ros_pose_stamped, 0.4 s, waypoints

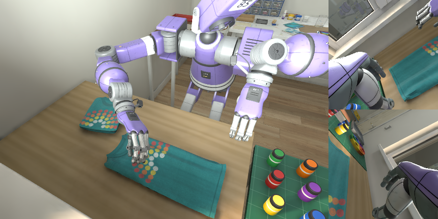R 660 -48 915, 61 21 -77, 28 85 45, 52, tips 15 14 125, 21 80 126, 4 80 125, -13 81 121. L 480 207 987, 0 0 -100, -100 -1 0, 53, tips 15 -13 124, 21 -80 125, 4 -81 125, -13 -81 122. Base. Camera 912 176 1404, -66 -33 -67, -44 90 -1
right_pose: {position: {x: 0.6597, y: -0.0477, z: 0.9146}, orientation: {x: 0.211, y: 0.915, z: 0.180, w: 0.292}}
right_gripper: {position: 0.0515}
right_thumb: {thumb_x: 0.0154, thumb_y: 0.0135, thumb_z: 0.1245}
right_index: {index_x: 0.0210, index_y: 0.0800, index_z: 0.1256}
right_middle: {middle_x: 0.0039, middle_y: 0.0801, middle_z: 0.1251}
right_ring: {ring_x: -0.0127, ring_y: 0.0805, ring_z: 0.1213}
left_pose: {position: {x: 0.4796, y: 0.2073, z: 0.9874}, orientation: {x: 0.709, y: -0.705, z: 0.000, w: 0.000}}
left_gripper: {position: 0.0525}
left_thumb: {thumb_x: 0.0152, thumb_y: -0.0129, thumb_z: 0.1240}
left_index: {index_x: 0.0211, index_y: -0.0802, index_z: 0.1254}
left_middle: {middle_x: 0.0041, middle_y: -0.0807, middle_z: 0.1251}
left_ring: {ring_x: -0.0126, ring_y: -0.0810, ring_z: 0.1216}
base: {forward: 0.0000, left: 0.0000, turn_left: 0.000}

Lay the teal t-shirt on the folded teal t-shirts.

right_pose: {position: {x: 0.6254, y: -0.0321, z: 0.9026}, orientation: {x: 0.313, y: 0.922, z: 0.214, w: 0.073}}
right_gripper: {position: 0.0519}
right_thumb: {thumb_x: 0.0155, thumb_y: 0.0136, thumb_z: 0.1246}
right_index: {index_x: 0.0210, index_y: 0.0800, index_z: 0.1257}
right_middle: {middle_x: 0.0034, middle_y: 0.0806, middle_z: 0.1255}
right_ring: {ring_x: -0.0133, ring_y: 0.0800, ring_z: 0.1220}
left_pose: {position: {x: 0.4802, y: 0.2112, z: 0.9882}, orientation: {x: 0.712, y: -0.702, z: 0.001, w: -0.004}}
left_gripper: {position: 0.0526}
left_thumb: {thumb_x: 0.0151, thumb_y: -0.0130, thumb_z: 0.1240}
left_index: {index_x: 0.0210, index_y: -0.0810, index_z: 0.1253}
left_middle: {middle_x: 0.0041, middle_y: -0.0808, middle_z: 0.1250}
left_ring: {ring_x: -0.0129, ring_y: -0.0809, ring_z: 0.1213}
base: {forward: 0.0000, left: -0.0002, turn_left: 0.000}
